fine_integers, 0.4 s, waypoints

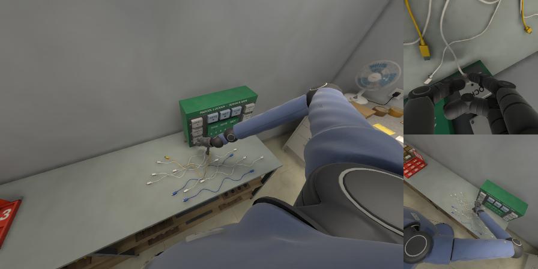R 746 -296 103, 66 17 -73, 28 85 45, 0, tips 0 -22 168, 15 3 174, -15 -25 119. Base. Head -24 47. Camera 129 -41 927, 62 -27 -73, -40 -92 0
74573,-29586,10313,5616,23717,4478,0,0,-2235,16768,1517,331,17420,-1517,-2538,11924,0,0,0,-4121,8187

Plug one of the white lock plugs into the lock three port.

76627,-29191,10275,5808,23756,4358,0,0,-1252,16322,1517,-861,16824,-1517,-2536,11938,5,9,-1,-4113,8189
